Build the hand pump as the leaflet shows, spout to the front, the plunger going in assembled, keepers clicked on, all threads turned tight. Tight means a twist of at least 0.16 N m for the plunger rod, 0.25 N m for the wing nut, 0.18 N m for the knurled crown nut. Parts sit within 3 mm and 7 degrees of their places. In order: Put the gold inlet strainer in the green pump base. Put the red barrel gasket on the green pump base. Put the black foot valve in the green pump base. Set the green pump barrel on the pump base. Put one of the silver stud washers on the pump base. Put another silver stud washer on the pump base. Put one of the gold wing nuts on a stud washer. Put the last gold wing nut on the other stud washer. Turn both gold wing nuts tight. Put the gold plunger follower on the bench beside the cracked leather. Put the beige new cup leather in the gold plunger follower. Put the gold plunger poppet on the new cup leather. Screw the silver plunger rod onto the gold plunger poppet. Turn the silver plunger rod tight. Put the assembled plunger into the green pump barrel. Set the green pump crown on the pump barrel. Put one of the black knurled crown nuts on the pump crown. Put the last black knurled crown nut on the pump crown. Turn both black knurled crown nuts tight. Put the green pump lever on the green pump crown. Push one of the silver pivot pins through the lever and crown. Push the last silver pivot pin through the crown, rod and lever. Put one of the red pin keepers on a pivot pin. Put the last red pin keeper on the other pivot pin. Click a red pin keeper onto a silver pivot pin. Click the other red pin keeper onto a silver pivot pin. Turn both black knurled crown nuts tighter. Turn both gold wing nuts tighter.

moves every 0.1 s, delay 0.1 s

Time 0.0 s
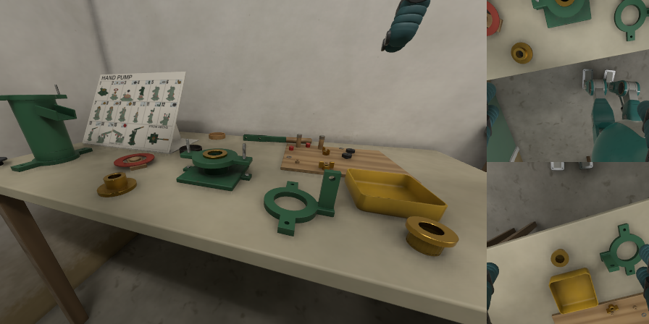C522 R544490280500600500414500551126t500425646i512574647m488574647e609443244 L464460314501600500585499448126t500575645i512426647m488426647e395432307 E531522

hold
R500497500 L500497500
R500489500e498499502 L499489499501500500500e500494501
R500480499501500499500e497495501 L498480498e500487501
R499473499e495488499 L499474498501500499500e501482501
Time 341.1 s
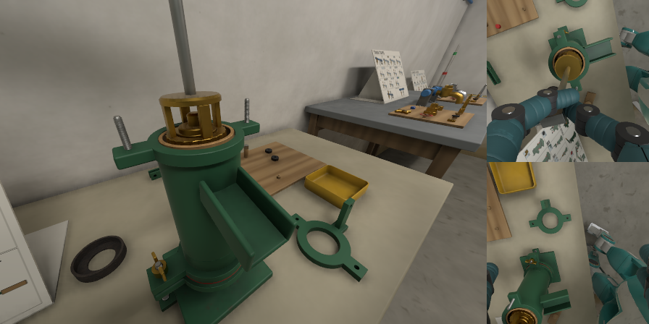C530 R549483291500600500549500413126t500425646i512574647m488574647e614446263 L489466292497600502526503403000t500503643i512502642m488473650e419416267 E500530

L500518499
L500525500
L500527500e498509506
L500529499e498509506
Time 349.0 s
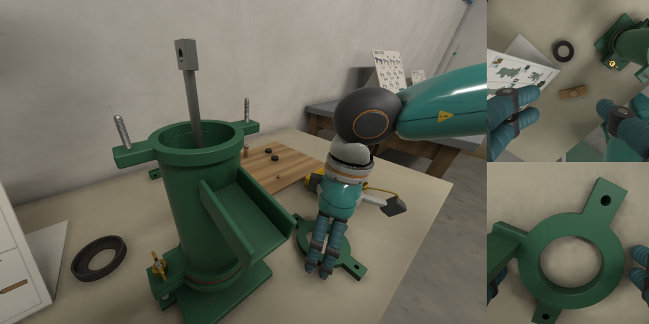C530 R538575304500600500455499411115t500433645i512566646m488566646e601493273 L440482293500600500597500477052t500535645i512467646m488465646e381426245 E500530

Rt500512500i500487500m500487500
hold
Rt500511501i500486501m500486501
Ri500486501m500486501
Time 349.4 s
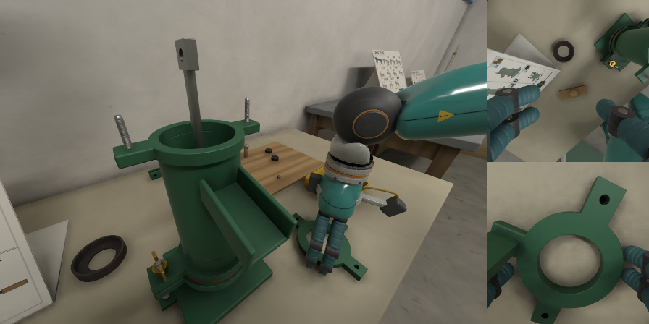C530 R538575304500600500455500411099t500441645i512558646m488558646e601493273 L440482293500600500597500477052t500535645i512467646m488465646e382426246 E500530

Rt500507501i500486501m500486501
Rt500507500i500487501m500487501
Rt500508500i500500501m500487501
R502504501m500488500
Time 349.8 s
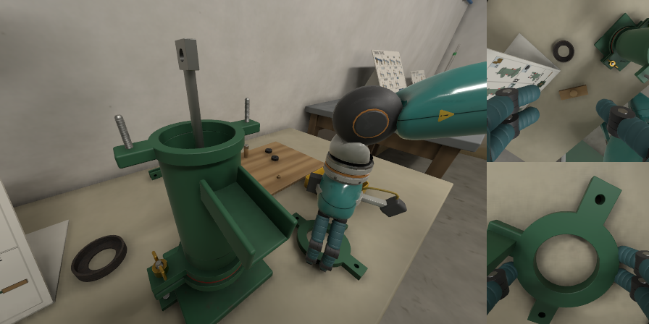C530 R537575304499600499455499411086t500446646i512551646m488549646e601493274 L440482293500600500597500477052t500535645i512467646m488465646e382426246 E500530

Rt500509501i500489500m500490500
Rt500522499i500477499m500480499
Rt500534496i500468497m500471497
hold
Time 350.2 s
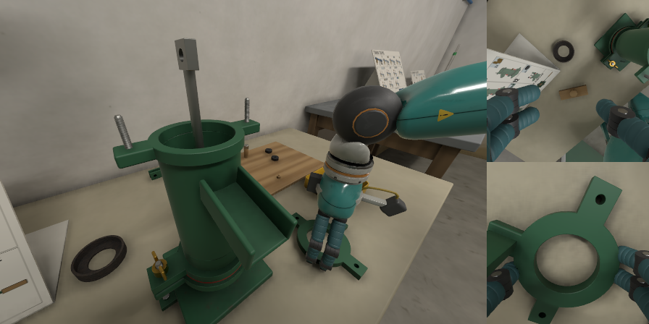C530 R537575304499600499455499411083t500449646i512550646m488548646e601493274 L440482293500600500597500477052t500535645i512467646m488465646e382426246 E500530

Rt500536494i500467496m500468496
hold
Rm500468495
hold
R502502501
R502493501
R502480500501499499500
R499460500501496500500
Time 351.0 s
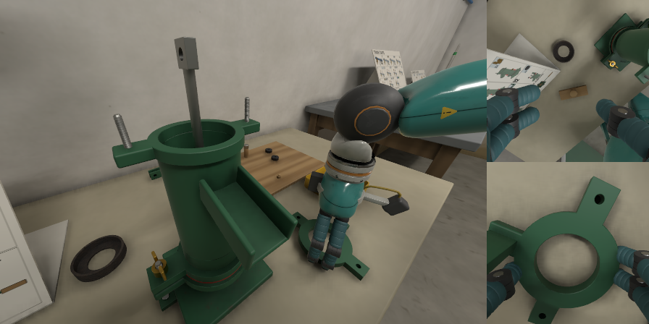C530 R538571304500600499455499411082t500449646i512549647m488547646e602491273 L440482293500600500597500477052t500535645i512467646m488465646e381426245 E500530

R498446500501492500500
R497442499500488500500
R496442498500485500500
R496442498500483500500
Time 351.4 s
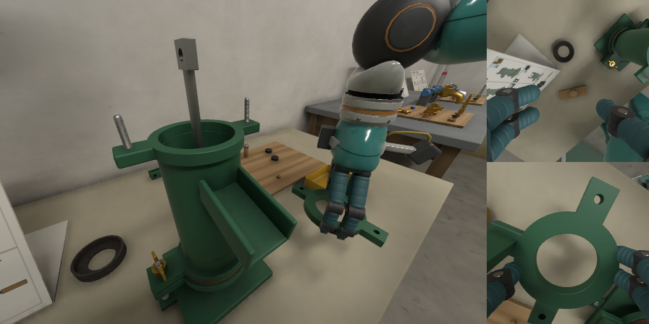C530 R537548304499600500471500404082t500449646i512549647m488547646e605478274 L440482293500600500597500477052t500535645i512467646m488465646e381426245 E500530

R497442499500482499500
R497442498500482499500e498467503
R496442498500482499500e497468502
R496442499500482500500e495470501
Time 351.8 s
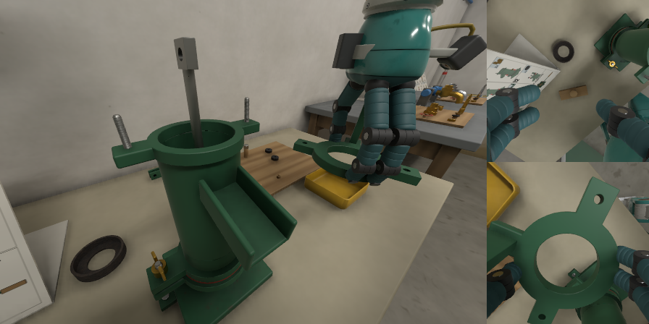C530 R536525303500600500495500400082t500449646i512549647m488547646e605468275 L440482293500600500597500477052t500535645i512467646m488465646e381426245 E500530

R496443499500482500500e495472501
R496443498500482500500e493473501
R495443498500481499500e490474502
R489443497500480499500e486467501
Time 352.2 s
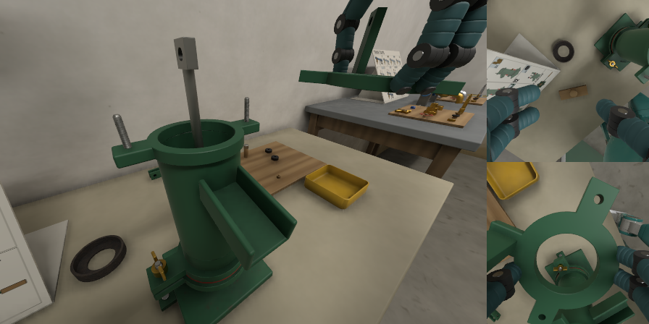C530 R534500303500600500523500403082t500449646i512549647m488547646e603456276 L440482293500600500597500477052t500535645i512467646m488465646e381426245 E500530

R481448494500479500500e480463502
R469456492500477500500e473462503
R458466489500476499500e464470508
R450478488501478500500e458478510
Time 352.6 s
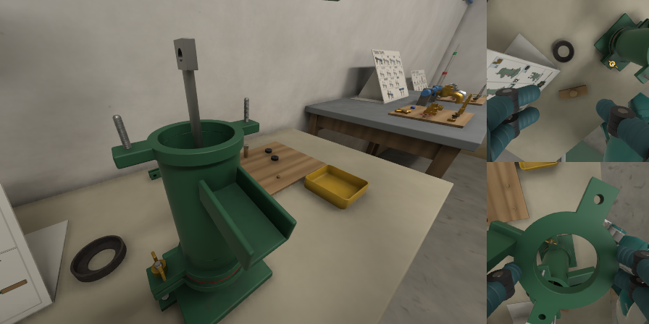C530 R521478299500600499558499419082t500449646i512549647m488547646e589437278 L440482293500600500597500477052t500535645i512467646m488465646e381426245 E500530

R447489487501480500500e456481508
R446496486501480500500e454487507
R447504486501481500500e454497508
R456519489501482500500e463507509
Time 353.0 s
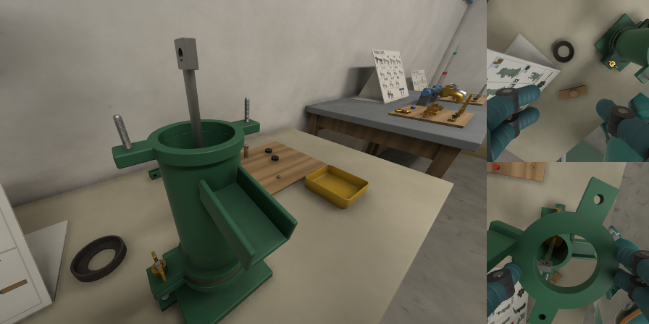C530 R497477293501600500580499440082t500449646i512549647m488547646e568432281 L440482293500600500597500477052t500535645i512467646m488465646e382426245 E500530

R468533493500485500500e475516509
R484542497500491501500e489522509
R495544499501495501500e500522508
R501538500e503520506
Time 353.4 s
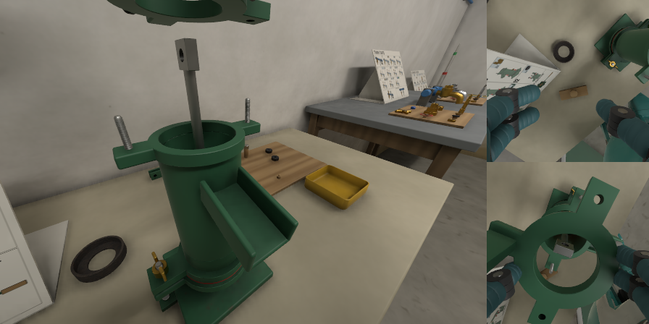C530 R488492291501600500589499454082t500449646i512549647m488547646e561438284 L440482293500600500597500477052t500535645i512467646m488465646e382426245 E500530

R501524500e503513504
R500509500e502504501
Re501502501
hold
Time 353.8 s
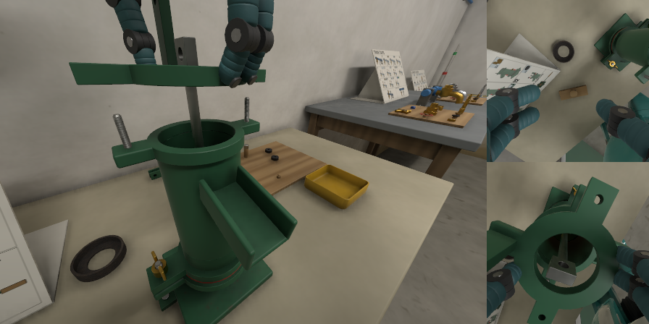C530 R488501291501600500589499455082t500449646i512549647m488547646e562445287 L440482293500600500597500477052t500535645i512467646m488465646e381426246 E500530

hold
hold
hold
R499502501502500499500
R498506502504499498500
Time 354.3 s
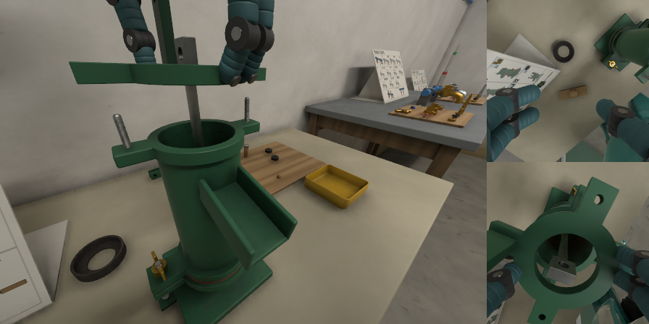C530 R488501291501600500589500455082t500449646i512549647m488547646e562445287 L440482293500600500597500477052t500535645i512467646m488465646e381426245 E500530

R498507501
R499506501
R500504500
hold
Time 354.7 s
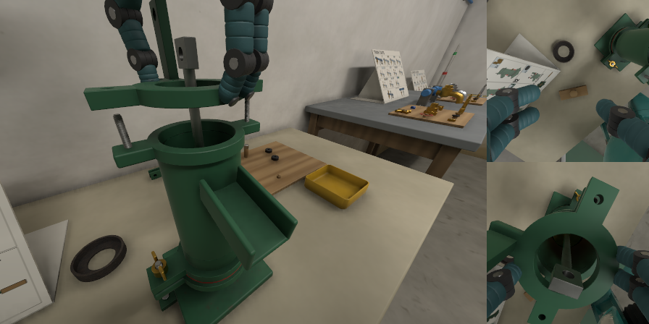C530 R488505292502600503590499455082t500449646i512549647m488547646e560446287 L440482293500600500597500477052t500535645i512467646m488465646e381426245 E500530

hold
R500498500501500500500
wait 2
R501499499
R501500499
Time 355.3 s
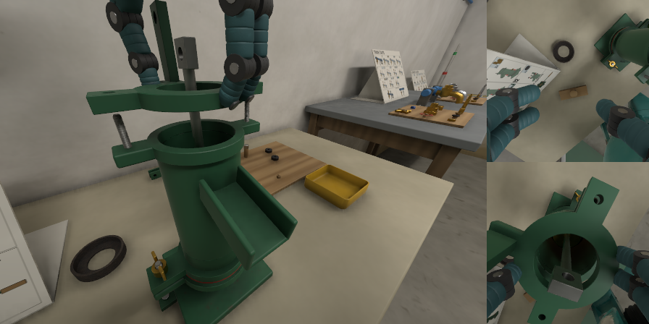C530 R488505292502600503590499455082t500449646i512549647m488547646e560446287 L440482293500600500597500477052t500535645i512467646m488465646e381426245 E500530

R500501500
R500502500
R500503500
R500503500
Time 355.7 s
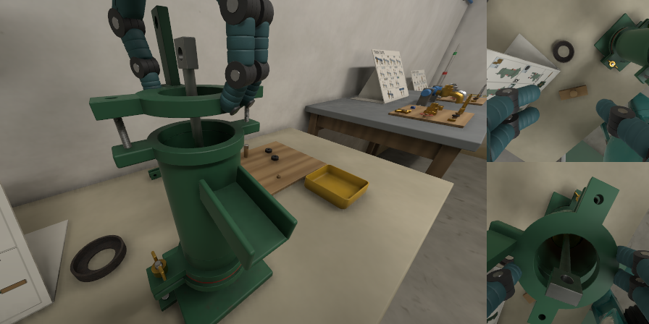C530 R488506292502600504590499455082t500449646i512549647m488547646e561446287 L440482293500600500597500477052t500535645i512467646m488465646e381426245 E500530

R500503499
R500504499
R500504500
R500503500
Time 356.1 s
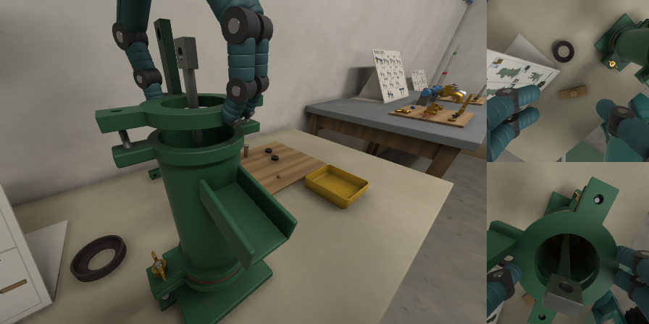C530 R488509292503600504590499455082t500449646i512549647m488547646e561448287 L440482293500600500597500477052t500535645i512467646m488465646e381426245 E500530

R500503500
R500504500
R500504500
R500504500
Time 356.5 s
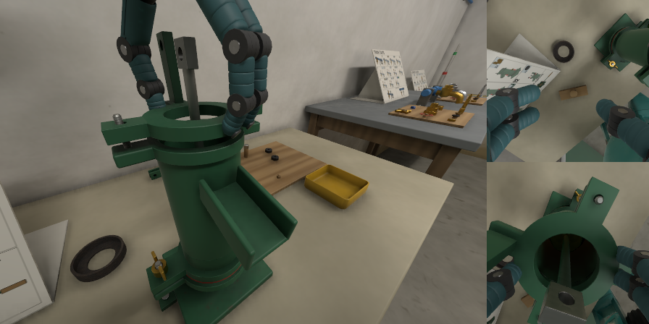C530 R488511292502600504590499455082t500449646i512549647m488547646e561449288 L440482293500600500597500477052t500535645i512467646m488465646e381426245 E500530

R500504500
R500503499
R500498500
R500498500
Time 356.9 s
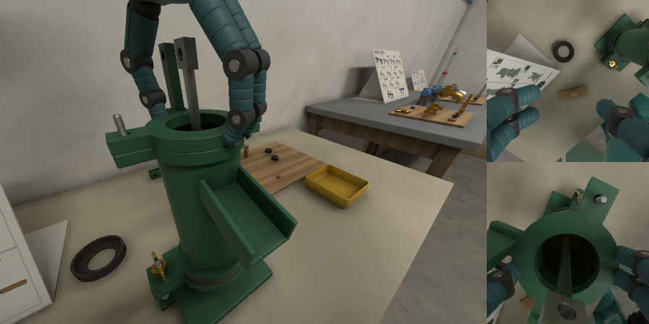C530 R488513292502600504590500456082t500449646i512549647m488547646e561450288 L440482293500600500597500477052t500535645i512467646m488465646e381426245 E500530

hold
hold
hold
hold
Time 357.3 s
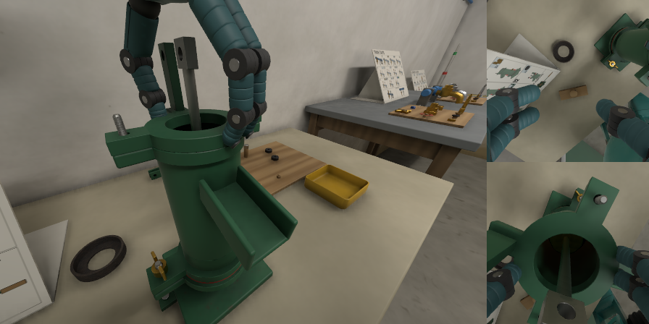C530 R488513292502600503590499455082t500449646i512549647m488547646e561450288 L440482293500600500597500477052t500535645i512467646m488465646e381426246 E500530

hold
hold
hold
hold
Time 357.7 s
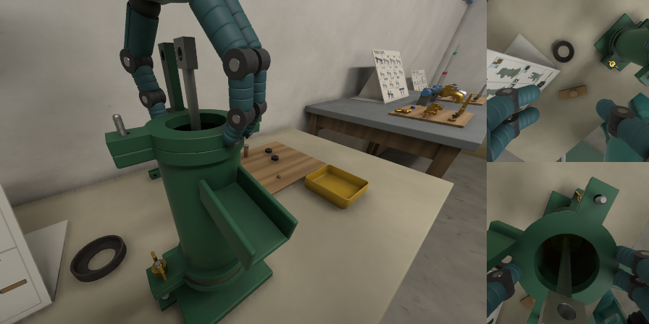C530 R488513292502600504590499455082t500449646i512549647m488547646e561450288 L440482293500600500597500477052t500535645i512467646m488465646e381426245 E500530

hold
Rt500535495i500470495m500471496
R500500500t500517499i500485499m500486499
Rt500499500i500500501m500500501
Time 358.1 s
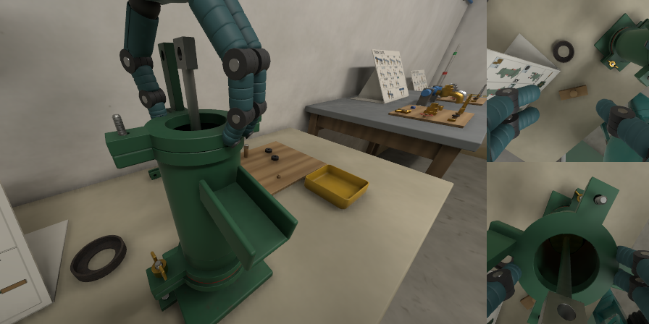C530 R488513292502600504590499455082t500449646i512549647m488547646e561450288 L440482293500600500597500477052t500535645i512467646m488465646e381426245 E500530

Rt500498500i500502500m500502500
Rt500498500i500503500m500503500
Rt500497500i500503500m500503500
Rt500493500i500508500m500509500
Rt500494500i500506500m500508500
Rt500497500m500506500
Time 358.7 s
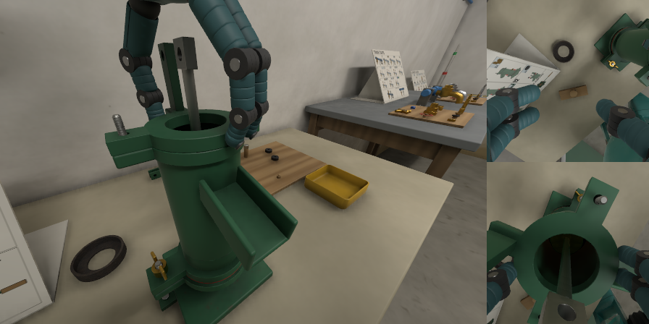C530 R488513292502600504590500455096t500442645i512555647m488554647e561450288 L440482293500600500597500477052t500535645i512467646m488465646e381426246 E500530

Rm500502500
Rt500501500
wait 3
R500492500t500505500i500496500m500495500
R500482500t500512500i500489500m500488500
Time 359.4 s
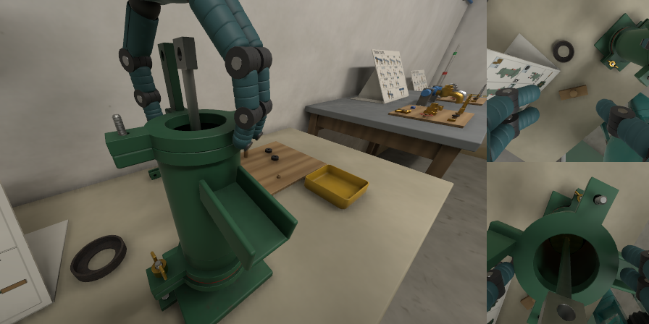C530 R488513292502600504590500455099t500441645i512558647m488558647e561450288 L440482293500600500597500477052t500535645i512467646m488465646e381426246 E500530

R500471499i500489500m500488500
R500463499t500509500i500489500m500488500
R500459499t500505500i500489500m500488500
R500460500t500504500i500488500m500488500
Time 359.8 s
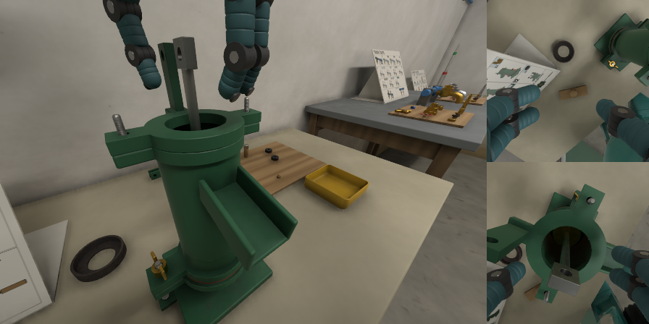C530 R488499292502600504590500456075t500453645i512546647m488545647e561442286 L440482293500600500597500477052t500535645i512467646m488465646e381426246 E500530

R500467500t500505500i500488500m500488500
R499476499t500507500i500488500m500488500
R499487499t500509500i500494500m500495500
R500496500t500512500i500495500m500495500
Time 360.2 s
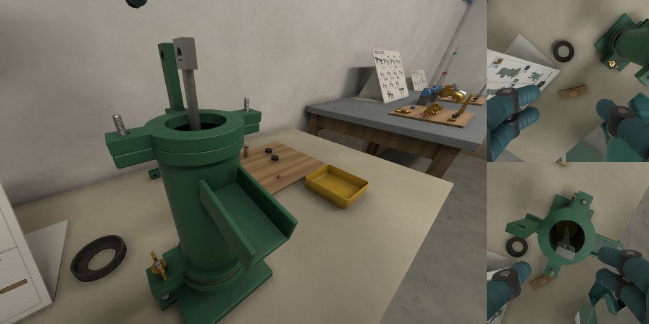C530 R488487292502600504590500455058t500458646i512534647m488533647e560437284 L440482293500600500597500477052t500535645i512467646m488465646e381426246 E500530

Rt500512500i500496500m500497500
Rt500507499i500492499m500492499
Rt500502500i500497500m500498500
Rt500507499i500495499m500495499
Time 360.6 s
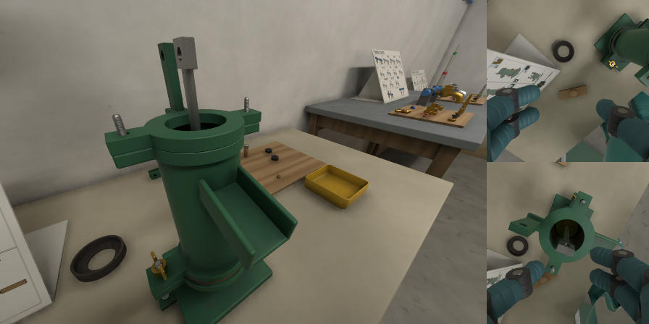C530 R488486292502600504590500455040t500470645i512528647m488527647e560436284 L440482293500600500597500477052t500535645i512467646m488465646e381426246 E500530

Rt500501500i500501500m500502500 B500499502
B501496506
B503491513
B504486520
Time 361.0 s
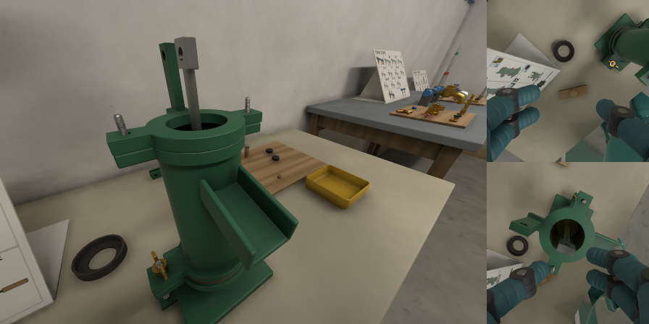C530 R488486292502600504589500455035t500473645i512525646m488525646e560436284 L440482293500600500597500477052t500535645i512467646m488465646e382426246 E500530

Ri500501500 B506481527
B507478533
B508474539
B509471543
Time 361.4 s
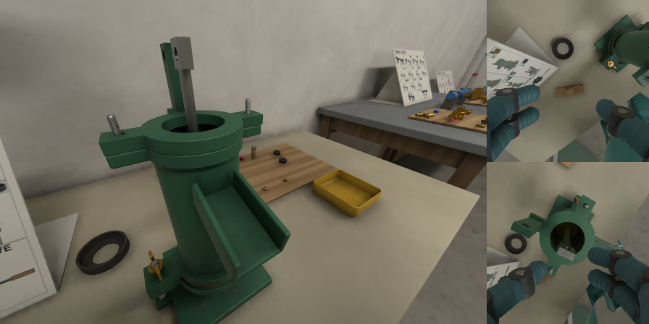C530 R488486292502600504590500455037t500472645i512527646m488527646e560436284 L440482293500600500597500477052t500535645i512467646m488465646e381426246 E500530

B510469547
B511467550
B512465552
B512464553
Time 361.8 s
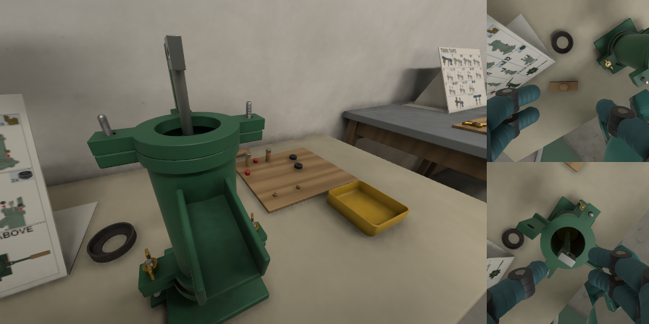C530 R488486292503600504590500455038t500472645i512527646m488527646e560436286 L440482293500600500597500477052t500535645i512467646m488465646e383426244 E500530

B512464554
B512465553
B512466552
B511467549
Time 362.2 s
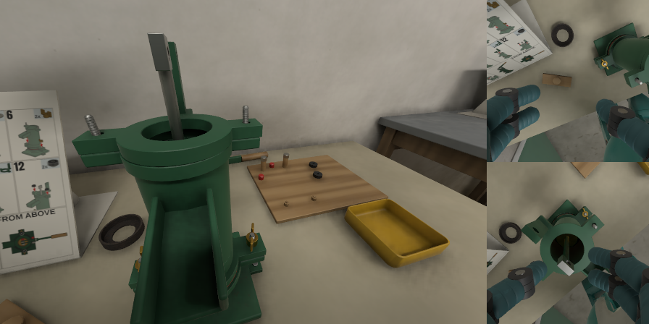C530 R488486292502600504590500455038t500472645i512527646m488527646e560436284 L440482293500600500597500477052t500535645i512467646m488465646e381426246 E500530

B510469545
B509472541
B508476537
B506480532
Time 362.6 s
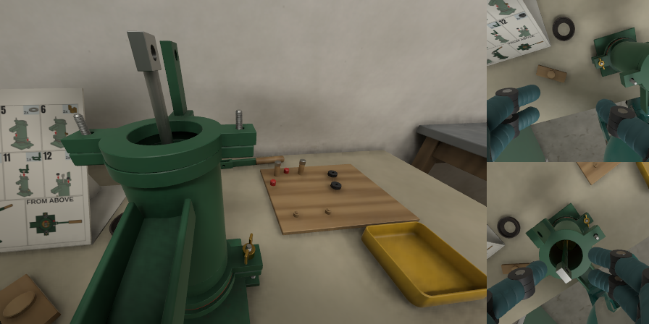C530 R488486292502600504590500455038t500472645i512527646m488527646e559436285 L440482293500600500597500477052t500535645i512467646m488465646e382426244 E500530

B505483526
B504487518
B502492511
B501497505
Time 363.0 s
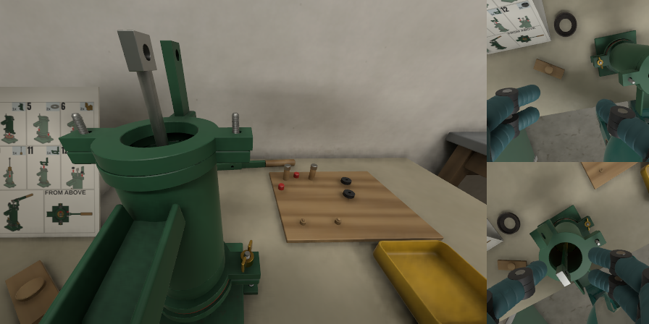C530 R488486292502600504590500455038t500472645i512527646m488527646e560436284 L440482293500600500597500477052t500535645i512467646m488465646e381426245 E500530

hold
hold
hold
hold
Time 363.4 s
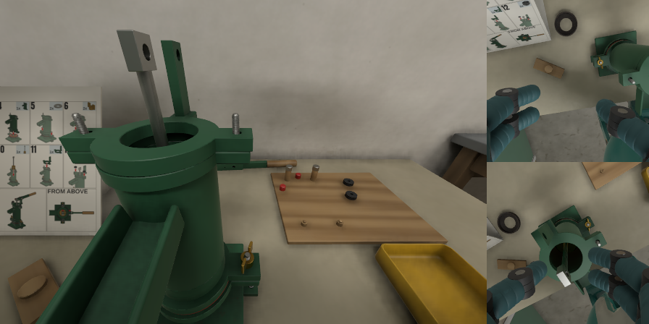C530 R488486292502600504590500455038t500472645i512527646m488527646e560436284 L440482293500600500597500477052t500535645i512467646m488465646e382426246 E500530

R508506504500498500500
R515514508500496500500
R524522513499494500500
R532528517499492500500
